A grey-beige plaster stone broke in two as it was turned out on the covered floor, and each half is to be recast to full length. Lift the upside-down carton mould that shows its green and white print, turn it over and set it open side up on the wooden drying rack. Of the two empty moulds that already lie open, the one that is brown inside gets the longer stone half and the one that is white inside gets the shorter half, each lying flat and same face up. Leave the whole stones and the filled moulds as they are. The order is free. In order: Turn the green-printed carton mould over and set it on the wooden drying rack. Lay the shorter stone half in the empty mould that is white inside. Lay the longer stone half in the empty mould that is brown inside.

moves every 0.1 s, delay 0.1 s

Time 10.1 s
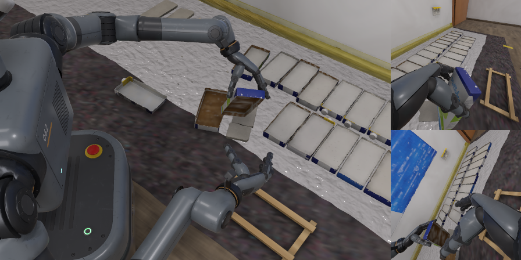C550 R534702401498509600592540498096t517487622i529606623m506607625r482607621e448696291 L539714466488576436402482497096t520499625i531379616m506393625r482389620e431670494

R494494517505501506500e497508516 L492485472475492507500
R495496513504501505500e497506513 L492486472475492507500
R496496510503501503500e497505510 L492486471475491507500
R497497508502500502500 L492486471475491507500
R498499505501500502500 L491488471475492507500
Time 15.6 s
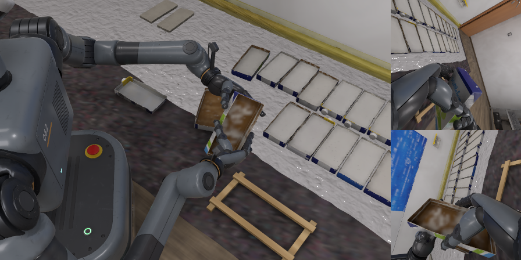C550 R525707423499501600585552500093t519497625i529608623m506605626r482610620e456696301 L531696434507493400412453498096t520499626i531379616m506393625r482389620e414686485

Rt499513502
Lt497508499i499506504m500493499r500497499
Lt497510498i499507504m500492498
Lt497510498i499507504m500492498
Lt499507498i499506503m500493498r500499499
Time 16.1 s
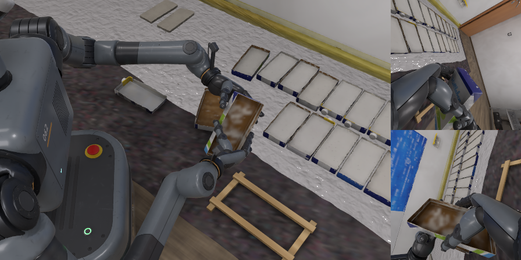C550 R525707423499501600585552500093t518496625i529607623m506605626r482609620e456697301 L531696434507493401412453498096t518506624i530384619m506388624r481387619e414686485

Lt499502499i499507503m500497500
Lt500499500i499507503m500500501
Li499507503
Lt500497501i500504501
Lt500497501i500503501
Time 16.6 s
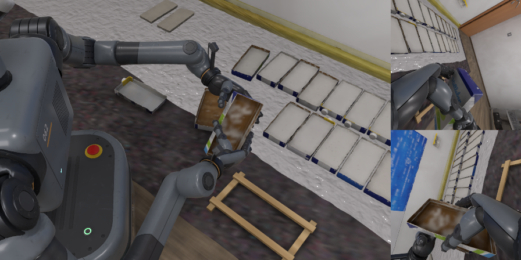C550 R525707423499501600585552500093t518496624i529607623m506604626r482609620e456697301 L531696434507492401412453498096t517508623i530388621m506385624r481386618e414686485

Li500503501
Lt500499501i500503502
Lt500501500
Li500503502
R501500499 L499500500t500506498i499507503m500509500r501507503
